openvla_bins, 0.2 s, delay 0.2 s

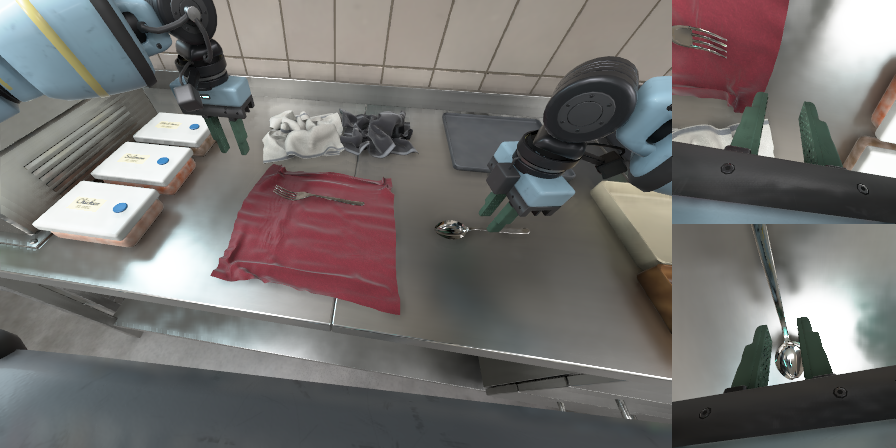R 277 -11 436, -1 60 80, 5 80 -60, 25. L -201 -153 481, 0 61 79, -99 -13 11, 31. Base. Head 6 53. Camera 390, 0 -61 -79

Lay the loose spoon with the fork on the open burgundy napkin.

127 133 136 128 128 128 59 128 128 128 128 128 128 72 128 128 128 128 128
